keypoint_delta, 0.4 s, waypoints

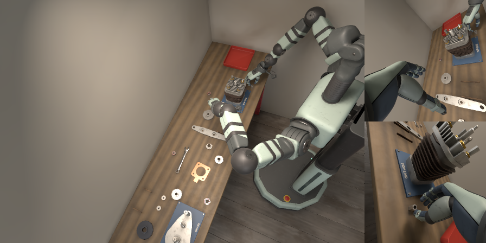R 207 1345 918, 0 100 -1, -99 0 -15, 22, tips 13 22 104, 18 57 106, 3 56 105, -10 57 102. L -20 1114 617, 0 100 1, 33 1 -94, 81, tips 13 10 103, 18 -89 104, 3 -89 105, -11 -90 102. Base. Camera 1393, -16 88 45, 98 18 0

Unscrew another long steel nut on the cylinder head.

R487344495506499489497500509t500500500i500501500m500500500r500500500 L500500500 B500500500
